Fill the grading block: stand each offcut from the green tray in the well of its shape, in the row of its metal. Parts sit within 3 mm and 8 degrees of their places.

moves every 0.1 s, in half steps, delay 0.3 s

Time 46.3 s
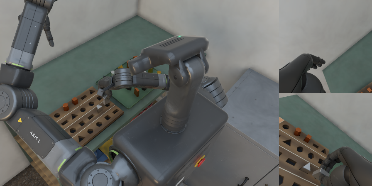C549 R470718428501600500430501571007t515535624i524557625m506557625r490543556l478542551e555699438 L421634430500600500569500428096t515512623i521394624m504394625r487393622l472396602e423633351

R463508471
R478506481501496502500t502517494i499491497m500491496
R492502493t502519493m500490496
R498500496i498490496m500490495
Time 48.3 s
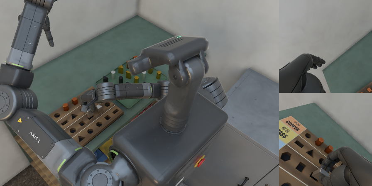C549 R456730419500600500423500564007t515535623i523557625m507557625r490543556l478542551e546703432 L421634430500600500569500428096t515512623i521394624m504394625r487393622l472396602e423633351

R500510500
R502506499i499490496
Rt502519493
R501498497t502518493i499491496
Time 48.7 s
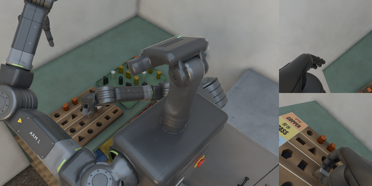C549 R456733419500600500423500564007t515536624i523558625m507557625r490543556l478542551e547704431 L421634430500600500569500428096t515512623i521394624m504394625r487393622l472396602e423633351

Ri498492497m499491496
Rt502517494
Rt501513496i499494498m499493497
R502500499t500504499i500498499m500497499
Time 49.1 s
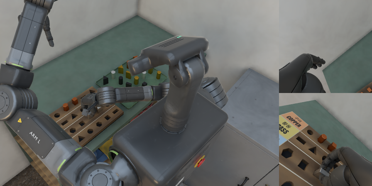C549 R456734419500600500423500564007t515535624i524557625m507557625r490543556l478542551e547704431 L421634430500600500569500428096t515512623i521394624m504394625r487393622l472396602e423633351

Rt500499500i501500500m501500500
R502498499t500499500i500501500m500501500
Rt500499500i500502500m500502500
R500494500t500498500i500503500m500503500
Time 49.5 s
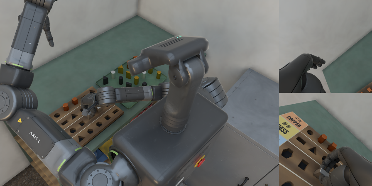C549 R456734419500600500423500564009t515534624i524558625m507557625r490543556l478542551e547704431 L421634430500600500569500428096t515512623i521394624m504394625r487393622l472396602e423633351

R501490497t500495500i500506500m500507500r500499501l500499501
R501478497t500489500i500511500m500512500r500499502
R503466501t500491500r500498506l501498505e491484513
R505456522500504500500r500499504l501499504
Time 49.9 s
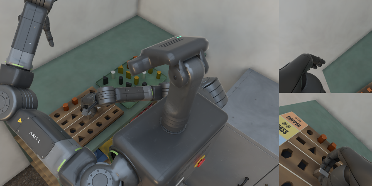C549 R456734419500600500423500564014t515532624i524561625m507560626r490543556l478542551e547704431 L421634430500600500569500428096t515512623i521394624m504394625r487393622l472396602e423633351

R511454548500508500500r500499507
R517470576500512500500r500499505l501499503
R523484599500514500500r500499503
R526496605500514500500r500500502l500499502
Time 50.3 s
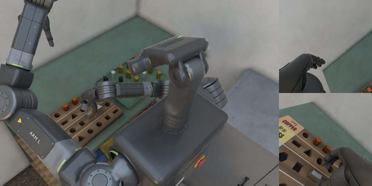C549 R457727422500600500424500565034t515522624i524571625m507571626r490541561l478540555e546702433 L421634430500600500569500428096t515512623i521394624m504394625r487393622l472396602e423633351

R525496609500514500500l500500502
R524498606500516500500
R524498606500516500500e526476523
R524502606501514502500
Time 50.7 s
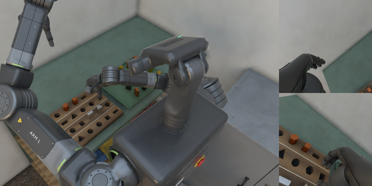C549 R461724446500600500432500573034t515522624i524571625m507571626r490540566l479538558e554697440 L421634430500600500569500428096t515512623i521394624m504394625r487393622l472396602e423633351

R525506603503514501500
R521512585502516499500
R514516564500514500500
R507518541500512500500
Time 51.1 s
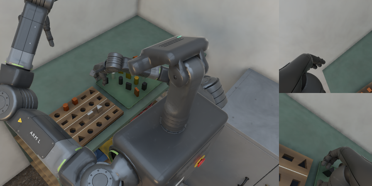C549 R466725468500600500440500580034t515522624i524571625m507571626r490540566l479539559e559692444 L421634430500600500569500428096t515512623i521394624m504394625r487393622l472396602e423633351

R505514520503508501500
R502506505503504501500
hold
R501498497
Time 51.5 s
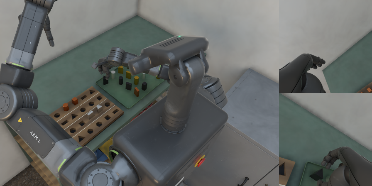C549 R468728479500600499447501585034t515522624i524571625m507571626r490540566l479539559e559692444 L421634430500600500569500428096t515512623i521394624m504394625r487393622l472396602e423633351

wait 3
R498496496
R498496495
hold
hold
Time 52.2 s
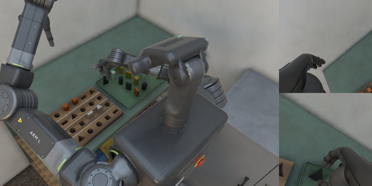C549 R468729479500600500448500585034t515522624i524571625m507571626r490540566l479539559e559692444 L421634430500600500569500428096t515512623i521394624m504394625r487393622l472396602e423633351

hold
R499514498t500505500i499496500m499494499
R499528498t500511500i499490500m499488499
R500530496t500511500i500489500m500489500
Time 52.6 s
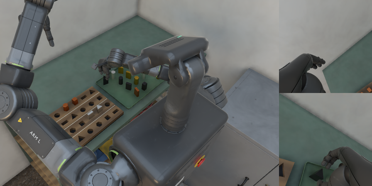C549 R468729479500600500448500585034t515522624i524571625m507571626r490540566l479539559e559692444 L421634430500600500569500428096t515512623i521394624m504394625r487393622l472396602e423633351

R501520497t500503500i500499500m500499500r500500499
R501510497t501509497i499498499m500498498r500500498l500501498
Rt501516494i499494497m499494496r500500497l501500497
Rt501510496i499495498m500495498r500500497l501501497
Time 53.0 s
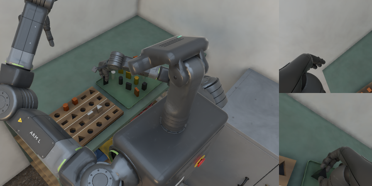C549 R468735479500600500448500585016t515531624i524562625m506561625r490540566l479539559e559694443 L421634430500600500569500428096t515512623i521394624m504394625r487393622l472396602e423633351

Rt501509497i499495498m500495498r500500497l501501497
Rt500509497i499495499m500494498r500500497
Rt500511497i499493499m500493498r500500497l500500498
R499492498r500500497l500500498
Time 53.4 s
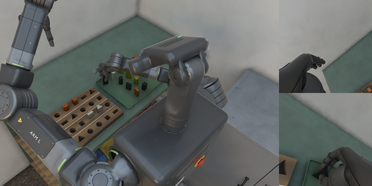C549 R468736479500600500448500585012t516535623i524562624m506561624r490540563l479540556e559695442 L421634430500600500569500428096t515512623i521394624m504394625r487393622l472396602e423633351

R499486498t500512496i499493498l500500498
R499472498t500513496i499492498m500492498r500501497l500501498
R500456496
R500436489500494500500e497474517
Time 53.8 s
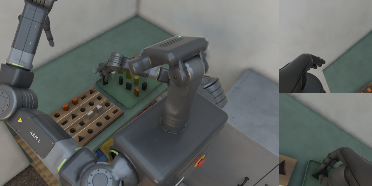C549 R468735479500600500448500585011t516535623i524561625m506560624r490540559l479540553e559695443 L421634430500600500569500428096t515512623i521394624m504394625r487393622l472396602e423633351

R496422477499488498500t501515496r500501499l500501499e498470521
R489432448500484500500t501516495i498492497m500492496e492482512
R483456413500484500500t501517494i498491497m500491496r500501499e488500499
R478478394500486500500
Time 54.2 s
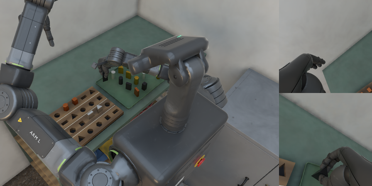C549 R467723477500600500444500583010t516535623i524560625m506560625r490541557l478541551e558690446 L421634430500600500569500428096t515512623i521394624m504394625r487393622l472396602e423633351

R476490390500488500500t501515495i498492498r499501499
R476498388499488498500t501513496i498493498m500492497
R477496392499490498500t501512496m500493497
R476498390500490500500t500511497i499494498
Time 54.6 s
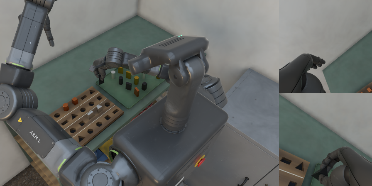C549 R464717460500600500437500577010t516535624i524560625m506560625r490542556l478542551e557691445 L421634430500600500569500428096t515512623i521394624m504394625r487393622l472396602e423633351

R476498390500492500500t500509497i499495498m500494498
R478498389500494500500m500495498e450514472
R478496389498494501500t500508498i499496499
R477496392500494500500
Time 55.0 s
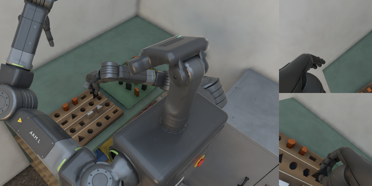C549 R459717434500600500431500572011t516534624i524560625m506560625r489543556l478542551e547696438 L421634430500600500569500428096t515512623i521394624m504394625r487393622l472396602e423633351

R477498392499494498500e439502466
R476498390e437492472
R479500395500498500500t500507498i499497499m500496499e440496464
R483504409500498500500t500506498e451506459
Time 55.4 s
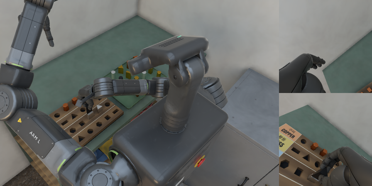C549 R455717414500600500428500570011t516534624i524561625m506560625r489543556l478542551e538699433 L421634430500600500569500428096t515512623i521394624m504394625r487393622l472396602e423633351

R487506429498496501500t500505498r500500501l501500501
R492506453i499497499m500497498l501499501
R497506473t500505499r500499502l501499502
R499504487t500507498m500496498
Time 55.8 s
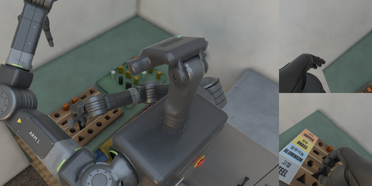C549 R450718391500600500426500568012t516534624i524561625m506560626r489543556l478542551e524699423 L421634430500600500569500428096t515512623i521394624m504394625r487393622l472396602e423633351

Rt500510497i499495498m500495498r500501500
Rr500501499l500501499
Rr500501498
Rt501511497m500494498
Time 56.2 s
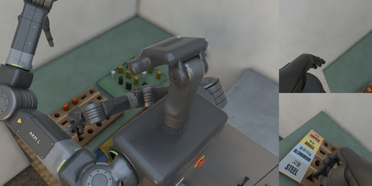C549 R449720388500600500426500567011t516534624i524560625m506560625r490542558l479541553e523700420 L421634430500600500569500428096t515512623i521394624m504394625r487393622l472396602e423633351

Rl500500499
R504496500i499494499
R505498502
hold
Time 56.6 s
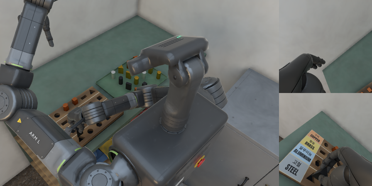C549 R449720388500600499426500567011t516534624i524560625m506560626r490543556l478542551e523700420 L421634430500600500569500428096t515512623i521394624m504394625r487393622l472396602e423633351

Rt500508498i498496499m500495498
Rt500506498m500496498
Rt500505499i499497499m500497499l501500501
R503506501502498499500t499504499i499498499m500498499r500499502l501499502
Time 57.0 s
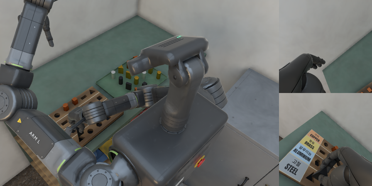C549 R450720388500600499426500567011t516534624i524560626m506560626r490543556l478542551e523700421 L421634430500600500569500428096t515512623i521394624m504394625r487393622l472396602e423633351

R502526504502496499500t499503499r500499503
R502538504500496500500r500499503l501499503
R503538501t500504499
R502532499t500506498
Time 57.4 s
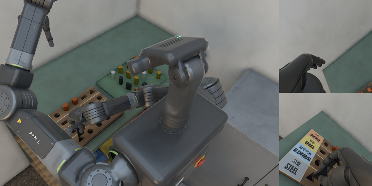C549 R450721388500600500425500567012t515533624i524561626m506560626r490542557l478541552e524700421 L421634430500600500569500428096t515512623i521394624m504394625r487393622l472396602e423633351

R504526498t500508498i500497499m500497499r500500499l500500499
R502520499
R502518499t500508498i499496499m500495498r500501498l500501498
R502512499t500507498r500501498
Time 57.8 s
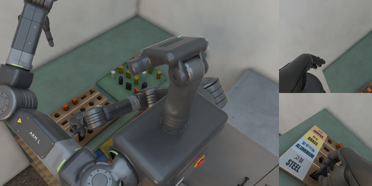C549 R450730389500600500424500566012t515534624i524561626m506560626r490542560l479540554e528703420 L421634430500600500569500428096t515512623i521394624m504394625r487393622l472396602e423633351

R502506499r500501498
R502502499t500506498m501496498
hold
Rt500505499i499497499
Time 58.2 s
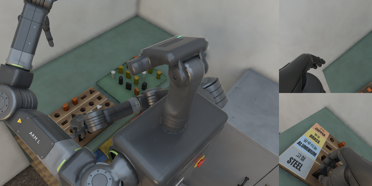C549 R450733389500600500424500566011t515534624i524561626m506560626r490543557l478541552e529704420 L421634430500600500569500428096t515512623i521394624m504394625r487393622l472396602e423633351

Rm500497499r500500501
Rt500507498m500496498
R502498499t500503499i500498499m500498499r500499500
Rt500500499i500499500m501500500r500500499
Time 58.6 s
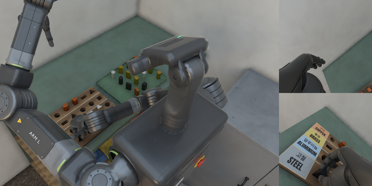C549 R450734389500600500425500566012t516533624i524561626m506560625r490543557l478541552e529704420 L421634430500600500569500428096t515512623i521394624m504394625r487393622l472396602e423633351

Rt500499500i500501500m500501500
Rt500498500i499502500m500502500
Rt500498500i499502500m500503500
R502496499t500497500i500503500m500503500
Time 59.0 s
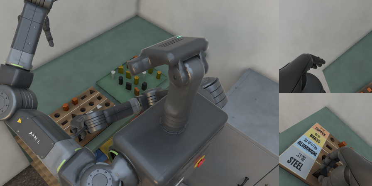C549 R450734389500600500425500566013t516532624i524561626m507560626r490542557l478541552e529705420 L421634430500600500569500428096t515512623i521394624m504394625r487393622l472396602e423633351

Rt500492500i500508500m500510500r500498502l500499502
R502494499t500490500i500512499m500512499r500498504
R502486499i500508500m500509500l501497503e494492507
R502472499l501498503e489486509
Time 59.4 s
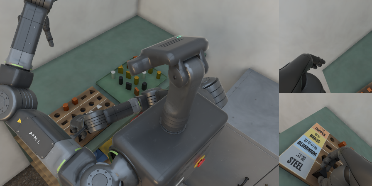C549 R450734389500600500425500566020t516530624i524565626m506564626r490543557l478541552e529704420 L421634430500600500569500428096t515512623i521394624m504394625r487393622l472396602e423633351

R508460512r500500502l501498503
R517454532i500499500r500500502l500500502
R528464557m500499500r500500502l500500502
R537482578r500500502
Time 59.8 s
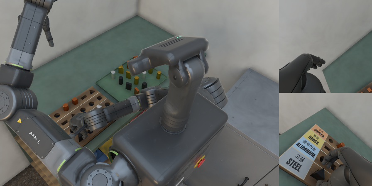C549 R450729389500600500424500565039t515521624i524574626m506574626r490540562l479538556e528702422 L421634430500600500569500428096t515512623i521394624m504394625r487393622l472396602e423633351

R543492590r500500502
R544496592r500500502l500501501e573484555
R544498592e575480549
R541498591l500501501e574478543
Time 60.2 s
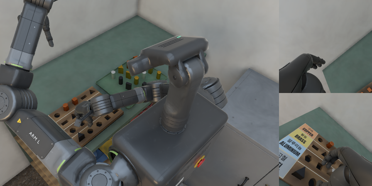C549 R457724405500600500425500566038t515520624i524574626m506574625r490540564l479538558e538700431 L421634430500600500569500428096t515512623i521394624m504394625r487393622l472396602e423633351

R543498590500502500500e574476537
R542498588
R543498590
R541498591
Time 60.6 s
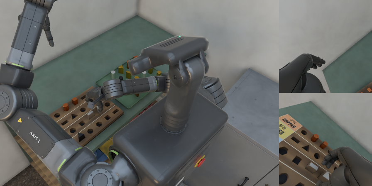C549 R464724422500600500425500566038t515520624i524574626m506573625r490540566l478539559e550697439 L421634430500600500569500428096t515512623i521394624m504394625r487393622l472396602e423633351

R541498591
R542498588
R542498588e558466516
R541498591502502499500e552466514
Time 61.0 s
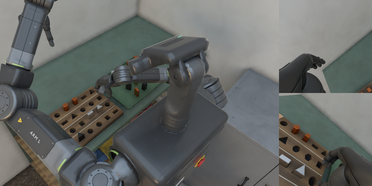C549 R473724442500600500425500566038t515520624i524574626m506573625r490540566l478539559e565691445 L421634430500600500569500428096t515512623i521394624m504394625r487393622l472396602e423633351

R540500589e545470508
R540504589e542474505
R538510579
R532516567501502502500
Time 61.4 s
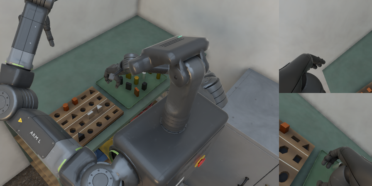C549 R482724464501600500425500567038t515520624i524574626m506573625r490540566l478539559e580683449 L421634430500600500569500428096t515512623i521394624m504394625r487393622l472396602e423633351

R521516546
R512516527
R506510513
R503504503
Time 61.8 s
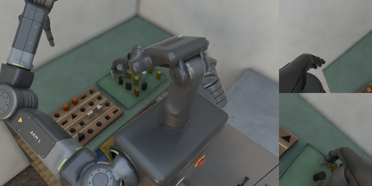C549 R489728479500600500426500567038t515520624i524574626m506573625r490540566l478539559e585680449 L421634430500600500569500428096t515512623i521394624m504394625r487393622l472396602e423633351

hold
hold
hold
hold
R498496495
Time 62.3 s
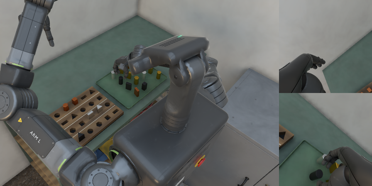C549 R490729481500600500426500567038t515520624i524574626m506573625r490540566l478539559e586680449 L421634430500600500569500428096t515512623i521394624m504394625r487393622l472396602e423633351

hold
hold
R498498496
hold
R501500497t500502500i500496500m500497500
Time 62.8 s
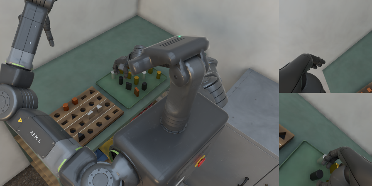C549 R490729481500600500426500567038t515520624i524574626m506573625r490540566l478539559e586681449 L421634430500600500569500428096t515512623i521394624m504394625r487393622l472396602e423633351

R501514497t500508500i500491500m500491500
R501528497t500511500i500489500m500489500
R500528496t500506499i499497499m500497499
R498518496t500499500i500497500m500498500
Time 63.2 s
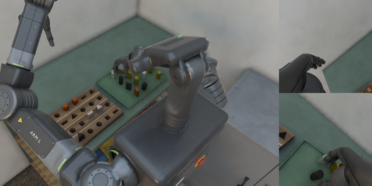C549 R489730481500600500426500567032t515523624i524570626m506570626r490540566l478539559e585681449 L421634430500600500569500428096t515512623i521394624m504394625r487393622l472396602e423633351

R498508496t500499500i500498500m500499500
Rt500510498i499493499m500493498r500500499l501500499
R501498497t502520494i498489497m499490496r500500497l501500497
Rt502524492i498488496m499488495
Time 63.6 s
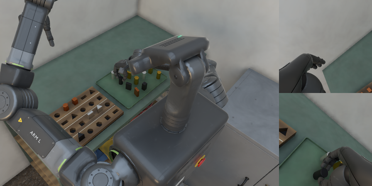C549 R489735481500600500426500567022t515527624i524564626m506564625r490540566l478539559e585683448 L421634430500600500569500428096t515512623i521394624m504394625r487393622l472396602e423633351

Rm499490496r500500497l501500497
Rt502521493m500489496r500500497l500500498
R499494498t501520493m500490496l500500498
R499488498t501518494i499490496r500500497l500500498
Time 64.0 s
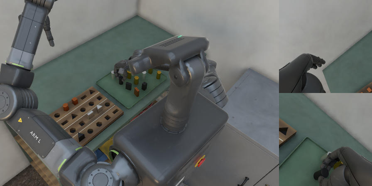C549 R489735481500600500426500567016t516531624i523561625m506562625r490540563l479539557e585683448 L421634430500600500569500428096t515512623i521394624m504394625r487393622l472396602e423633351

R499472498t501516495i499491497m500491497l500501498
R498454496t501514496i499493498m500492497r500501497l500501498
R498434490500492500500t501513496m500493497l500501498
R494422476499484498500t500512496i498494498
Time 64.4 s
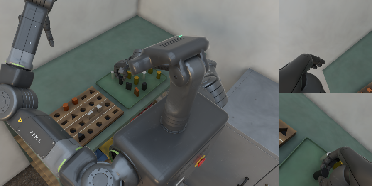C549 R489734481500600500426500567016t515531624i524561625m506562625r491540560l479539554e585683448 L421634430500600500569500428096t515512623i521394624m504394625r487393622l472396602e423633351

R482432451500480500500t500511497m500494497r499501499l500501499
R469454422500480500500i499495498l500501499
R463480405500482500500t501512497r499501499
R462490401500484500500t501513496i499494498m500493497r500501499e470512501
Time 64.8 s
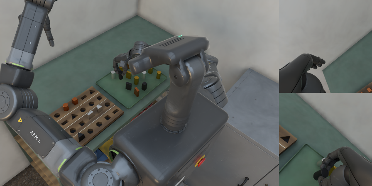C549 R488720476500600500420500560016t515530624i524561625m506562625r490541557l478541552e585678450 L421634430500600500569500428096t515512623i521394624m504394625r487393622l472396602e423633351

R461496399500486500500t501514496e463516501
R462496401500488500500e455520498
R461498399500490500500i499493498e449526494
R462496401500490500500
